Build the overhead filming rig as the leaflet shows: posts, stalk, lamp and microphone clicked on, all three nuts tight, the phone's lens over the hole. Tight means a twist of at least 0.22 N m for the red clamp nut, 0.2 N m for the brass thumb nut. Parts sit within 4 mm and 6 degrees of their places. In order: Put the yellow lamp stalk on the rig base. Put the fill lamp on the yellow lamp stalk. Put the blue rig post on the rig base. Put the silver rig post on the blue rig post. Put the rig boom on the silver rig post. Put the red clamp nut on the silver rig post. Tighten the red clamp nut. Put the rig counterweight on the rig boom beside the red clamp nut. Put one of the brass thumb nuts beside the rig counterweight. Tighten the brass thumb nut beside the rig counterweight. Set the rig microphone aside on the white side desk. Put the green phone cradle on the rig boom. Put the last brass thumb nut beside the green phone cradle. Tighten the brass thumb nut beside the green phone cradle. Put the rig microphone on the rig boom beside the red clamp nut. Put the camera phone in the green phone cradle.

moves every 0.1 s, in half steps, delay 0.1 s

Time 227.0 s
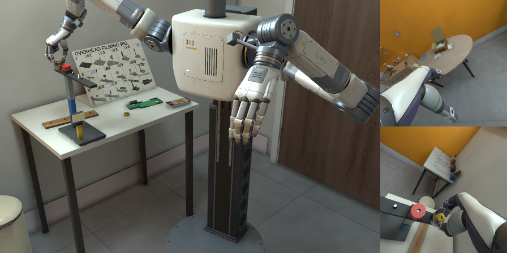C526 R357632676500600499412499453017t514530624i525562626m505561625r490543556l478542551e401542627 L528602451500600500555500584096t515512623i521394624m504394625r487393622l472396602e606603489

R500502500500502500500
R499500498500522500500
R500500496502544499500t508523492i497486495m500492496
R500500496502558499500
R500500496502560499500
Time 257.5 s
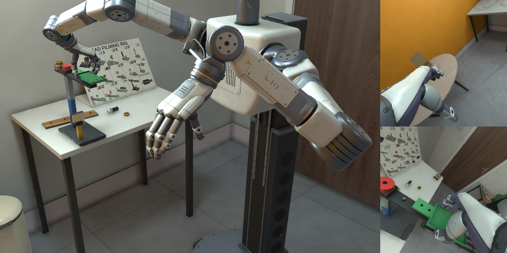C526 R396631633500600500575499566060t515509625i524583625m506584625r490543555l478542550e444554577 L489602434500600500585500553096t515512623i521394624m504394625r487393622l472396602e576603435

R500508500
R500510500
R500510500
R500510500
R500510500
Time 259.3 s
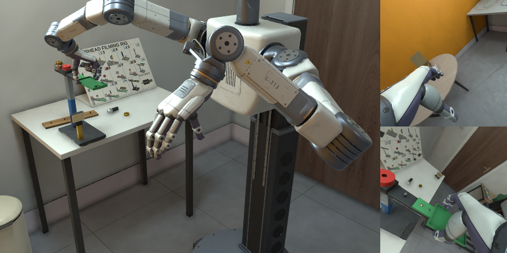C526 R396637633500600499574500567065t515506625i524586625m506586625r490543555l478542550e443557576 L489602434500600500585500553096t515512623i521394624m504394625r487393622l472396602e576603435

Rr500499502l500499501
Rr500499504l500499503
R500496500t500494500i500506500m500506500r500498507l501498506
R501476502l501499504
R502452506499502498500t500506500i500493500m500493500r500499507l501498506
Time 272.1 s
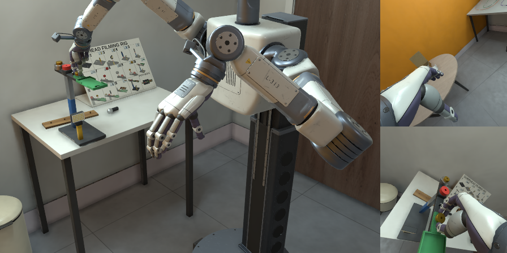C526 R385634646500600500460500592021t515526624i524562625m506562625r490540566l479539559e452536588 L490602435500600500585500553096t515512623i521394624m504394625r487393622l472396602e576603435

R499502498500614500500t503516496r500500497
R500502500500616500500t504516496i498489497m500493497r500500497l501500497
R500500500500616500500r500500497
R498500501500616500500l501500498
R498502501497614499500r500500497l500500498
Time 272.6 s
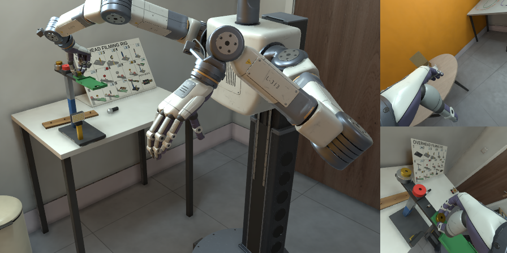C526 R385634645499600501555500583017t513528624i524561626m507560624r490540561l479539555e440557580 L490602434500600500585500553096t515512623i521394624m504394625r487393622l472396602e576603435

R498502501497608499500t504512497i498492497m499495498
R499500503497574499500t501504499i499497499m500498499r500501500l500500501
R499500503498536501500t500499500i500501500m500501500r500500502
R498500501498514501500t500497500i500503500m501503500
R498500501500500500500t501495500i500505500m500505500
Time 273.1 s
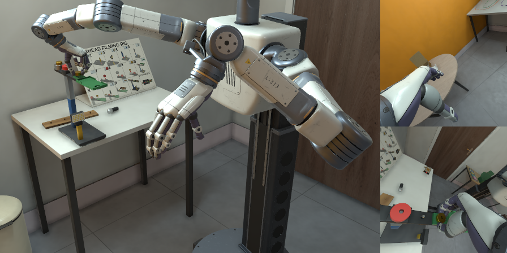C526 R385634645500600500594500534020t513526624i524562626m507562625r490540560l479539555e431567595 L489602435500600500585500553096t515512623i521394624m504394625r487393622l472396602e576603435

R499502503500458500500t502495500i500508499m500507500r500500502l500500502e515480471
R499502503500412500500t501499500r500500503l500500503
R502498499500386500500t501502500i500503500m500503501r500501503
R501496497500378500500r500500502
R502496499502378499500r500500502l500500501
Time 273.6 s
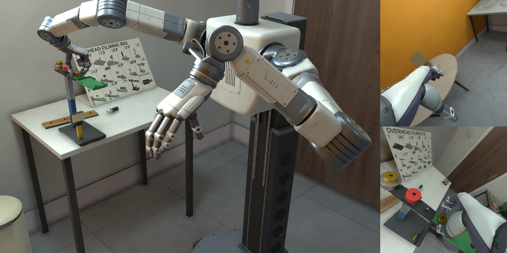C526 R385634645500600500561501579031t514524624i524570625m507569625r490540564l479539558e436562585 L489602434500600500585500553096t515512623i521394624m504394625r487393622l472396602e576603435

R499498503502378499500i500499500l500500501e562416477
R499500503503378501500
R498500501500378500500t500504500i500494500m500495500r500500501
R500498500500380500500
R502498499500388500500t500499500i500494500m500494500
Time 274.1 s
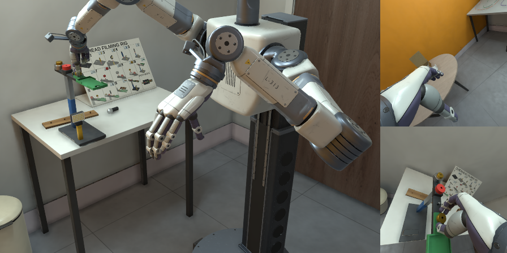C526 R385634645500600500463500593026t515525624i524566626m507566626r490540566l479539559e450542582 L489602434500600500585500553096t515512623i521394624m504394625r487393622l472396602e576603435

R501500497501426502500i500494500m500494500
R499502498i500499500m500494500
Rt500501500i499498499m500499499
Rt501508499i499496498m499498498r500500499
Rt502515497i499492498m499495497r500500497l501501498
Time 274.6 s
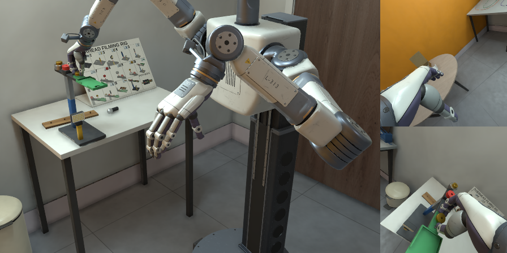C526 R384634645500600500428500569022t515525624i524563626m507562626r490540566l479539559e455530599 L489602435500600500585500553096t515512623i521394624m504394625r487393622l472396602e576603435

Rt502517495i499491497m499492496
Rt501515496i498491497m500491496r500500497l501501497
R500498500500526500500t501515496i498490497m500491497r500500497
R501498502500568500500l500500498
R500496500500600500500r500500497l500500498
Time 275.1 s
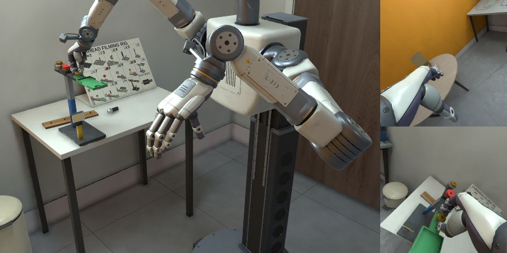C526 R385634646500600500437500577018t515528624i524562625m506561625r491540562l479540556e454531596 L489602435500600500585500553096t515512623i521394624m504394625r487393622l472396602e576603435

R501498497500612500500t501516495l500500498
R500498500500614500500r499500497l500501498
R502498499500614500500
R502498499500616500500t503516496r500501498l500501498
R502498499500616500500e441562549
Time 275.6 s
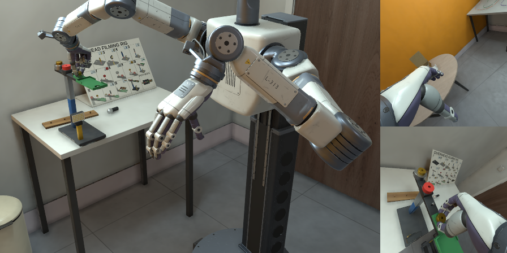C526 R385634645499600500528500596018t514528624i524561625m506561625r490540558l479541553e444552578 L489602435500600500585500553096t515512623i521394624m504394625r487393622l472396602e576603435

R500498500498616501500
R501498502498614501500r499501499l500501499
R501498502497592499500t501508498i499495498m500496498r500501500
R501498502497554499500t500500499i500499500m500499500r500500501l500500501
R500498500498522501500t500498500i500502500m500502500r500499501l500499501
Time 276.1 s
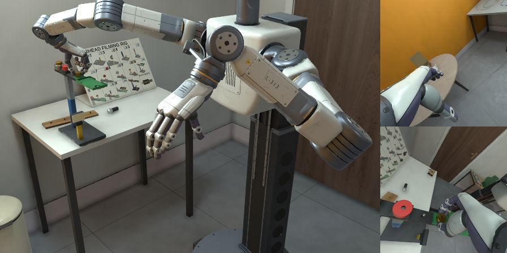C526 R385634645500600501592500538018t514528624i524561625m506561626r490542557l478542551e432566593 L489602435500600500585500553096t515512623i521394624m504394625r487393622l472396602e576603435

R502498499498510501500t501496500i500504500m500504500
R500498500500482500500t501495500i500508499m500508499r500499502l500500501
R499500503500434500500t501496500i499507499r500500504l501498503
R498500501500396500500t501500500i499504500m500504500r500500503l501498503e545454419
R501498497500382500500r500500502l500499502
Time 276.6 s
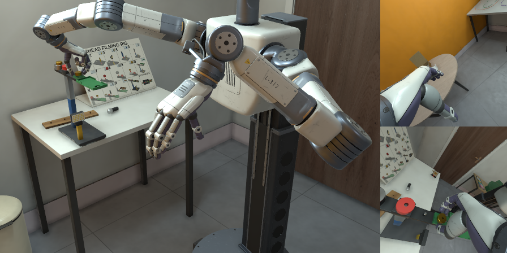C526 R385634646499600500582501557032t514522624i524569625m506569625r490540560l478540554e432565592 L489602435500600500585500553096t515512623i521394624m504394625r487393622l472396602e576603435

R502496499502380499500t500502500r500500502l500500502
R503498501502378499500i500499500m500499500
R501500502502378499500r500500502
R499500503502378499500r500500502l500500502
R499500503503378501500t500504500i500496500m500495500r500500503l501500503
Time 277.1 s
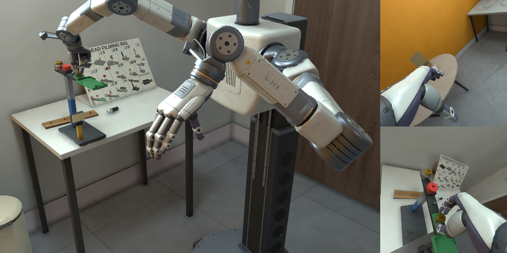C526 R385634645500600500493500600030t515524624i523569625m506569625r490540563l478539557e446549578 L489602434500600500585500553096t515512623i521394624m504394625r487393622l472396602e576603435

R501500502501378502500
R501500497500406500500i500496500m500495500
R499500498498452501500t500498500i500496500m500495500
Ri500496500m500495500
R499502496501504502500i500496500m500495500
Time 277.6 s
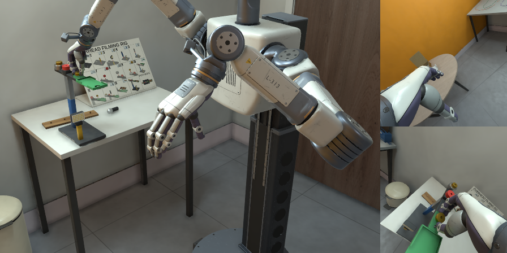C526 R385634646500600500428500570023t515525624i523564625m506562625r490540566l479539560e454530598 L490602435500600500585500553096t515512623i521394624m504394625r487393622l472396602e576603435

R501502497500528500500i500495500m500495500
R502500499500566500500i500495500m500500499
R502500499500598500500t501507499i500498499m500496498
R500502496500612500500t501513498i499496498m500494497r500500497l500500498e464592413
R500502496500616500500t502518496i498494497m500491496
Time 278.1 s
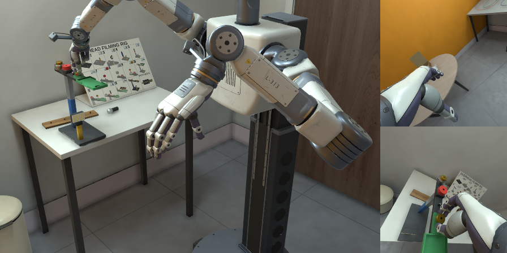C526 R385634646499600500469500595020t515525624i524560626m506560625r490540566l479539560e451539584 L489602434500600500585500553096t515512623i521394624m504394625r487393622l472396602e576603435

R502500499500614500500i498492497m499490496r500500497l501500497
R500502500500616500500r500500497l501500497
R500500500497616499500t501514496r500500497
R499500498497616499500m500490496r500500497l500500498e442556573
R500502500498616501500r500500497l500500498
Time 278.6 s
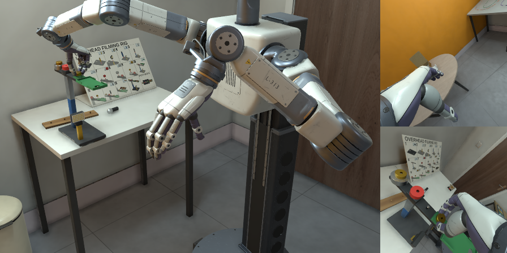C526 R385634645499600500563500577018t515527624i523561625m505560626r491540561l479539555e439559582 L489602434500600500585500553096t515512623i521394624m504394625r487393622l472396602e576603435

R500500500500592500500t501507499i499496499m500495498r500500499l500500499
R500500500497552499500t501500500i500499500m499500500r500500501l500500501
R500500500498520501500t500498500i500502500m499502500
R500500500498510501500t500496500i500504500m500504500
R500500500500482500500i500504500m500504500r500500501
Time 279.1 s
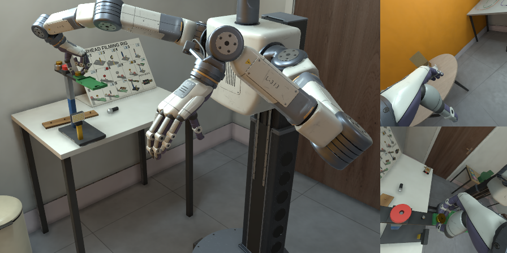C526 R385634645500600501594500533022t515525624i523562625m505562626r491540561l479539555e431567596 L489602434500600500585500553096t515512623i521394624m504394625r487393622l472396602e576603435

R498502501500434500500i500503500
R499500498500396500500t501501500i500504500m500505500r500500502l500500502e545454419
R501498497500382500500m501504499
R502496499502380499500t500502500i500503500r499501503
R501498502502378499500r500500502l500500502
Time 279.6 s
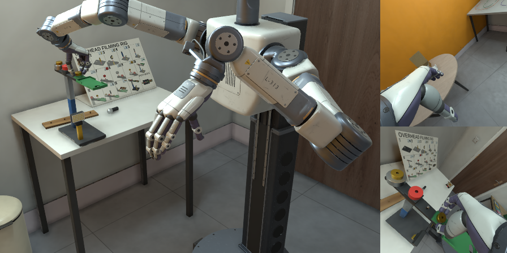C526 R385634645499600499552501585029t515524624i523568625m506569625r491540563l479539557e438560584 L489602434500600500585500553096t515512623i521394624m504394625r487393622l472396602e576603435

R499500503502380499500r500500502
R499500503503378501500r500500502l500500502
R501498502501378502500t500505500i500496500m500496500
R501498502500378500500
R500500500500404500500t500501500i500496500m500496500
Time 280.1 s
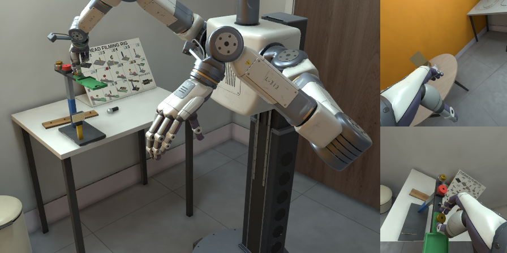C526 R385634645500600500453500588026t515526624i523567625m506568625r490540566l478539559e451540584 L489602434500600500585500553096t515512623i521394624m504394625r487393622l472396602e576603435

Rt500499500i500495500m500496500
R499500498501490502500t500498500m500496500
R499500496501506502500i500495500m500496500
R500500496500528500500i500501500m500496500
R502500499500566500500i500501500m500496500
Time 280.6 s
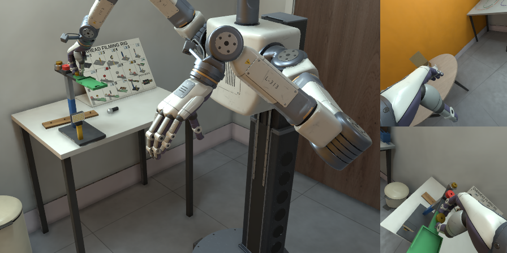C526 R384634645499600500430499572022t515525624i524562626m506562625r490540566l478539559e454530597 L489602434500600500585500553096t515512623i521394624m504394625r487393622l472396602e576603435

R500500500500596500500t500505499i500496499m500499499
R499500496500610500500t501511498i499493498m500497498r500500498l501500498e463588418
R499500496500616500500t502517496i499491497m500495497r500500497
R498500501500616500500t504517495i498490497m500492496l501500497
R498500501500614500500t504517496i498489497m500491497r500500497
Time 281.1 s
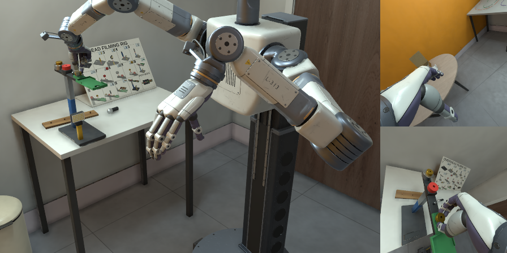C526 R385634645500600500508500600019t513527624i524562625m506561625r490540564l479539558e447547579 L489602434500600500585500553096t515512623i521394624m504394625r487393622l472396602e576603435

R498500501498616501500t505517496r500500497l500500498
R498500501498618501500l500500498
R496502501500616500500r500500497l500500498e446550590
R497502503499592498500
R497500503500550500500t505517495r500501497l500501498
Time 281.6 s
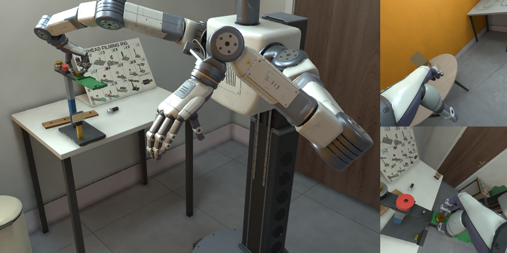C526 R385634645500600501588500548018t513528624i524562626m507560625r490540560l479540554e433564589 L490602434500600500585500553096t515512623i521394624m504394625r487393622l472396602e576603435

R499500503498516501500
hold
Rt505517495r499501498l500501498
R498500505t504513497i499492498m499495498r500501499
R498500505500504500500t501504499i500497499m500498499r500501500l501500500
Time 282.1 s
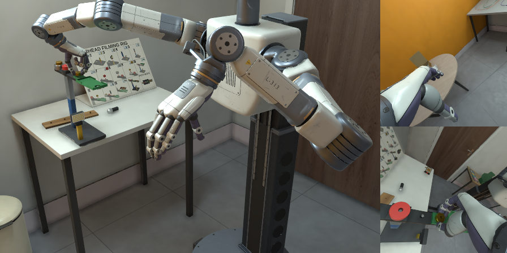C526 R385634644500600500593500536018t514528624i524562626m507559625r490541557l478541552e431566595 L490602434500600500585500553096t515512623i521394624m504394625r487393622l472396602e576603435

R498500505500506500500t500499500i500501500m500501500r500499501l500499501
R500500504500508500500t500497500i500503500m501503500r500499501
R499500503501500502500t500495500i499505500m500505500
R499502503501458502500t501495500i499507500m500509500r500500502l501499503
R499500503500412500500t501498500i500505500r500501504l501499504
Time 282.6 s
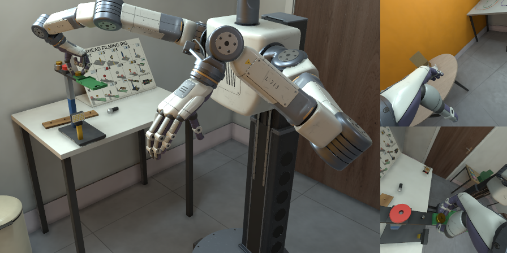C526 R385634645499600500593501536027t514523624i524566626m507564625r490541558l478540553e431566596 L489602435500600500585500553096t515512623i521394624m504394625r487393622l472396602e576603435

R500498500500386500500t501502500m500504500r500500505l500499503
R501496497502380499500i500500499l500500502e558440425
R502498499502378499500m500499500l500500502
R499498503502380499500r500500502
R499500503502378499500l500500502
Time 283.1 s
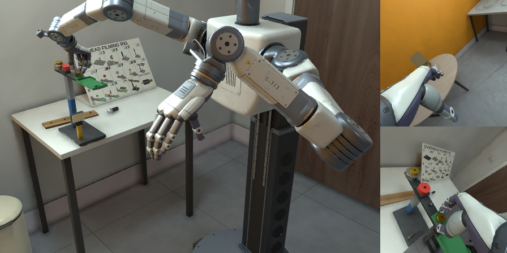C526 R385634645500600500524500597030t515524624i524569625m506569625r490541563l478539557e442555580 L489602434500600500585500553096t515512623i521394624m504394625r487393622l472396602e576603435

R498500501502378499500t500505500i500496500m500495500r500500503l501500502
R500500500500378500500
R500498500501386502500t500502500i500496500m500495500
R502500499501428502500t499499500i500496500m500495500
Ri500496501m500495500
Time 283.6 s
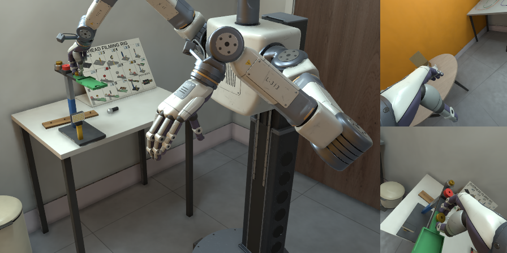C526 R385634645500600501432500573023t515526625i524565625m506564625r490541566l479539559e453532593 L490602434500600500585500553096t515512623i521394624m504394625r487393622l472396602e576603435

R499502496500500500500i500496500m500495500
R498500494500514500500i500501500m500495500
R499500498498546501500t500503499i500497499m500499499
R502500499498582501500t501510498i499494499m500496498r500500499l500500499
R501500497500606500500t501516496i499491498m499493496r500500497l500500497
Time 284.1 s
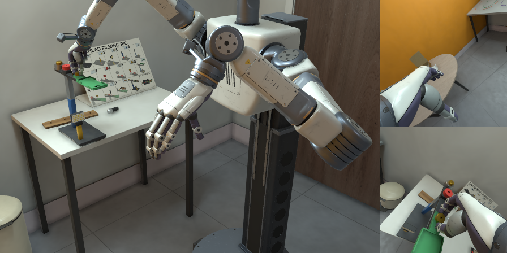C526 R385634646500600500444500583020t515526624i524562625m507560626r490541566l479539559e453532593 L489602435500600500585500553096t515512623i521394624m504394625r487393622l472396602e576603435

R498500494500614500500t502519495i498491497m499492496e460590432
R497500497500616500500t503518495r500500497
R498500501500616500500i498490496m500491496r499500497l501501498
R500500500500616500500i499490497l501501498
R497500499500618500500t505518495r500500497l501501498
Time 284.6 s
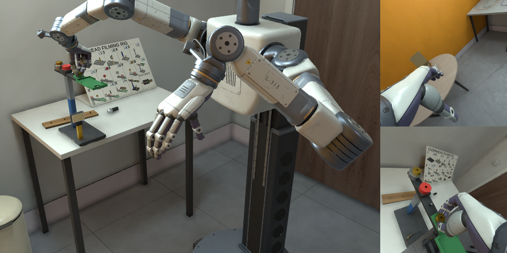C526 R385634645499600500537500593017t513528624i523561625m506559625r490541562l479540556e443553579 L490602434500600500585500553096t515512623i521394624m504394625r487393622l472396602e576603435

R497500499498618501500l500500498e444554580
R498500501498610501500t504513497i499493498m499494498
R499500503498574501500t501504499i499497499m500498499r499500500l500500501
R499500503499538498500t500499500i500501500m500501500r499500501
R498500501500514500500t500497500i500503500m500503500
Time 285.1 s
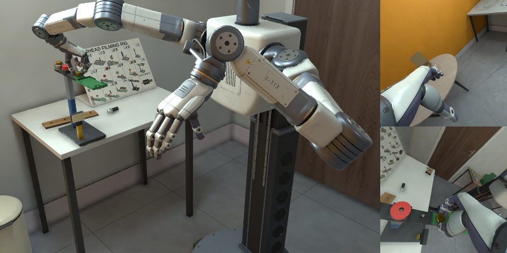C526 R385634645499600500593500536018t513527624i524562626m506560625r490540560l479540554e431566594 L489602435500600500585500553096t515512623i521394624m504394625r487393622l472396602e576603435

R499500503500500500500t501495500i500505500m500505500r500500501
R499500503498458501500t502495500i499507500m500509500r500500502l500500502
R499500503500414500500t502498500e536462431
R499498498500386500500t501501500i500503500m500504500r500500502
R501496497502380499500t501502500r500500502l500500502
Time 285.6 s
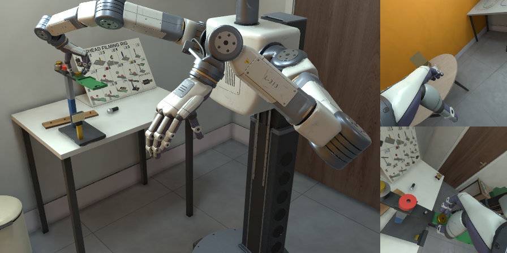C526 R385634646499600500576501565032t514522624i523569626m506569625r490540562l478540557e434564590 L489602435500600500585500553096t515512623i521394624m504394625r487393622l472396602e576603435

R502498499502378499500t501502500r500500502
R499500503502378499500r500500502
R499500503500376500500r500500502
R500500500501378502500t500505500i500494500m500495500l501499501
R500498500501378502500
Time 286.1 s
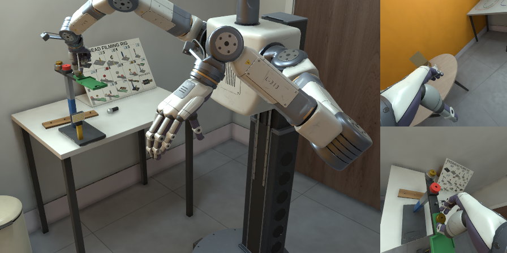C526 R385634646500600499482501598030t515524624i524569626m506569625r490540565l478540558e447547579 L489602434500600500585500553096t515512623i521394624m504394625r487393622l472396602e576603435

R500500500503386501500t500499500i500494500m500495500
R499500498501428502500t500498500i500494500m500495500
R499502498500474500500i500499500m500495500
R499500496500500500500m500495500
R498500494500514500500m500495500
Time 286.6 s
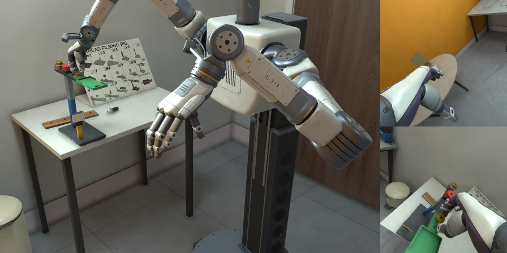C526 R385634646500600500428500569023t515524625i524563626m506561625r490540566l479539559e454530598 L489602435500600500585500553096t515512623i521394624m504394625r487393622l472396602e576603435

R501500497500548500500t500504499i499496499m500499499
R503500501500584500500t501510498i499493498m500495497r500500498l500500499
R501500497500606500500t501516496i499490497m500493496r500500497l500500497
R498500494500614500500t502517495i499491497m499493497l501500497
R499500496500616500500i498490497r500500497e452588469
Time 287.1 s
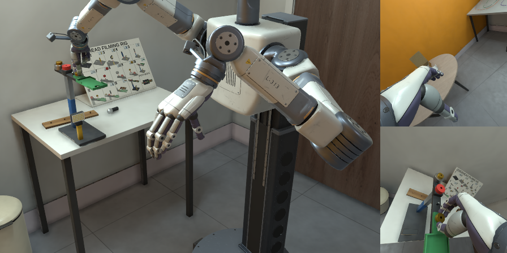C526 R385634646500600500478500598017t514527624i524561625m507559625r490540564l479539557e450541582 L489602434500600500585500553096t515512623i521394624m504394625r487393622l472396602e576603435

R497500499500616500500t504516496m499492497r500500497l501501498
R498500501500614500500t504515496l500500498
R498500501500614500500r500500497l500500498
R497500499498618501500m500493497l500500498
R498500501498610501500t503512497i499492498m500495498
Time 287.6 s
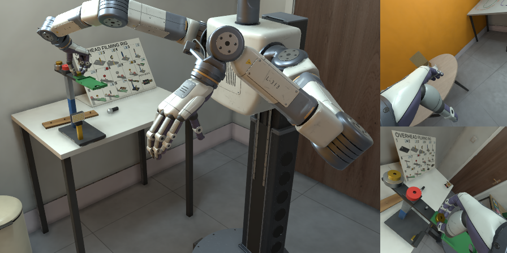C526 R385634645500600501570500571017t514528624i524561626m506559625r490540560l479539554e437561583 L490602434500600500585500553096t515512623i521394624m504394625r487393622l472396602e576603435

R499500503498574501500t501504499i500497499m500498499r500500501l500500501
R499500503500536500500t500499500i500501500m500501500
R498500501500514500500t500497500i500503500m500503500
R499500503498500501500t501495500i499505500m500505500
R499502503498458501500t502495500i499508500m500509500r500500502l500500502e516478473
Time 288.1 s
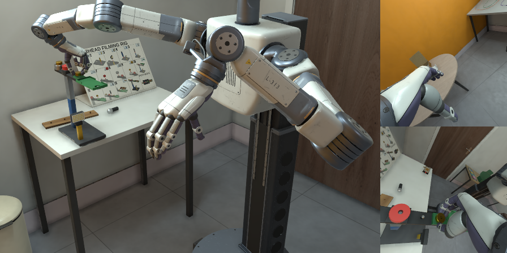C526 R385634645500600501594500533022t513525624i524563626m506561625r490540561l478540555e431568595 L490602434500600500585500553096t515512623i521394624m504394625r487393622l472396602e576603435

R499500503500414500500t502499500i500505499
R499498498500386500500t501502500r500500502
R501496497502378499500m501501500r500500502l501500502
R502496499502378499500r500500502
R501498502502380499500r500500502e560416478
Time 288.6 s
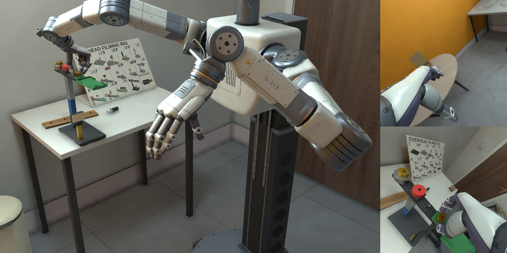C526 R385634645500600500543500590030t515524624i524569625m506569625r490540563l479539557e439559581 L489602434500600500585500553096t515512623i521394624m504394625r487393622l472396602e576603435

R500500504500378500500r500500502l500500502
R498500501500378500500t500504500i500497500m500495500
R500500500501378502500
R499500498501388502500t500499500m500495500
R499500498501428502500i500497500m500495500
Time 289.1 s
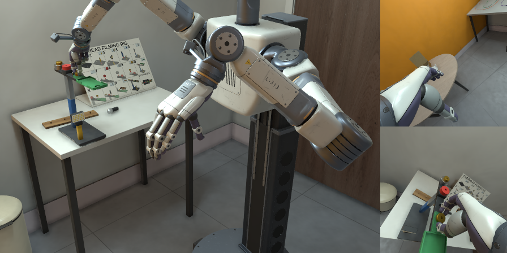C526 R385634645500600500445500583024t515527624i524567625m507565625r490540566l479539559e452536587 L489602434500600500585500553096t515512623i521394624m504394625r487393622l472396602e576603435

Rm500495500
Ri500497500m500495500
R499500496500502500500i500497501m500499500
Ri500497501
Ri500496500m500500499
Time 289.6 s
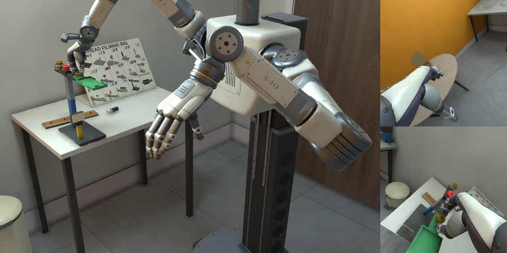C526 R384634645500600500428500570023t515524624i524563625m507562626r490540566l479539559e454530599 L489602434500600500585500553096t515512623i521394624m504394625r487393622l472396602e576603435

Rt500502500i500498499m500497499
Rt501509499i499496498m499494498r500501499l500500499
Rt501515497i498493498m499491497r500500497l501500497
R502500499500520500500t501516496i498492497m499491496
R503500501500562500500t501516496i499491497m500490496r500500497
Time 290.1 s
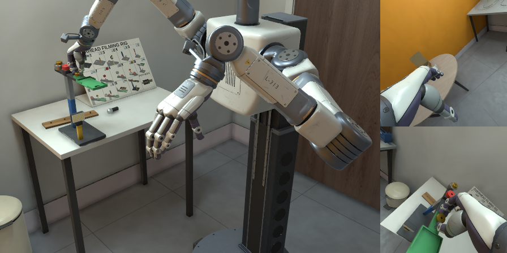C526 R384634645500600500429500571019t515527624i524561625m506560625r490540564l479539558e454530598 L489602434500600500585500553096t515512623i521394624m504394625r487393622l472396602e576603435

R502500499500596500500r500500497l500500498
R501500497500612500500l500500498
R499500498500614500500r500500497l500500498
R500500500500614500500r500500497l501501498
R500500500500616500500
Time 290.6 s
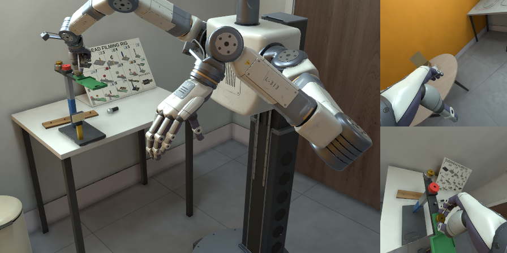C526 R385634645499600500506500600018t514527624i525560625m506560625r490540560l479540554e447547579 L489602434500600500585500553096t515512623i521394624m504394625r487393622l472396602e576603435

R499500498500616500500t503516496r500501498l500501498
R499500498498616501500
R500500500498614501500e447544588
R498500501498594501500t502508498i499495499m500494498
R499500503497556499500t500501500i500499500m500499500l500500501
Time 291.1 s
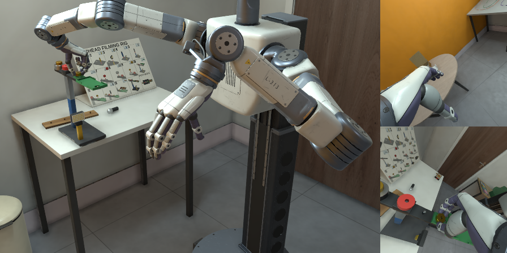C526 R385634645500600501587500549018t514527624i525561625m506560625r491541558l479541552e434564589 L489602434500600500585500553096t515512623i521394624m504394625r487393622l472396602e576603435

R499500503498524501500t500498500i500502500m500502500r500499501
R500500500498510501500t500496500i500504500m500504500
R498500501498486501500t500496500i500505500m500504500
R499502503498440501500m500503500
R499500503500400500500t500501500i500503500m500505500r500500501l501500501
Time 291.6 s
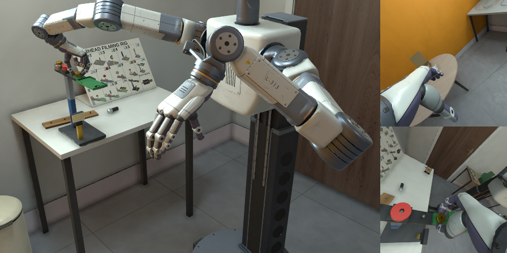C526 R385634645500600500591500541027t514523624i525565625m506565626r491540559l478541553e431567595 L489602434500600500585500553096t515512623i521394624m504394625r487393622l472396602e576603435

R502496499503382501500
R502496499503378501500m500504500r500500502l500500502e562434430
R501498502502378499500t501501500i499501500r500500502
R499500503502378499500i499501500l500500503e559410493
R499500503502378499500i499501500r500500502l500500502
